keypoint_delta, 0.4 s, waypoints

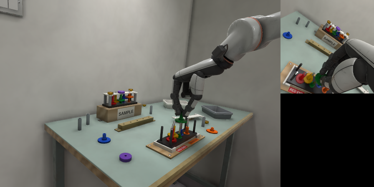R 158 146 567, -6 100 8, -66 -10 75, 1, tips 21 55 176, 33 76 178, 9 78 178, -14 58 87, -30 57 78. Base. Camera 1065, 1 17 99, 100 -7 0

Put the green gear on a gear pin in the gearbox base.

R500509501497500503503501496t500504499i500499499m500498499r500500500l500500500 B500500500
